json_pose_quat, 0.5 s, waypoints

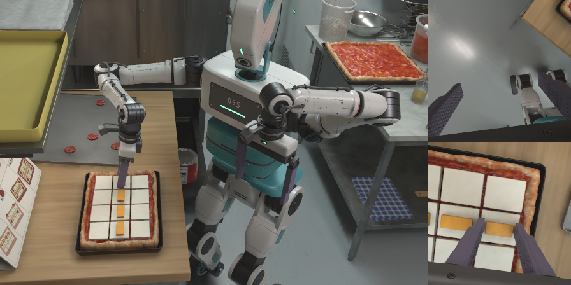R 442 -215 55, 13 -12 -98, -69 -72 0, 51. L 406 287 303, 0 0 -100, 0 -100 0, 128. Base. Camera 1241 739 1114, -65 -48 -59, -63 77 7
{"right": {"position": [0.442, -0.215, 0.055], "rotation": [0.034, 0.924, -0.371, 0.083], "gripper": 0.051}, "left": {"position": [0.406, 0.287, 0.303], "rotation": [0.000, -1.000, -0.001, -0.001], "gripper": 0.128}, "base": [0.000, 0.000, 0.000]}

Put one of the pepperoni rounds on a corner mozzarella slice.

{"right": {"position": [0.440, -0.217, 0.069], "rotation": [0.034, 0.925, -0.370, 0.083], "gripper": 0.057}}
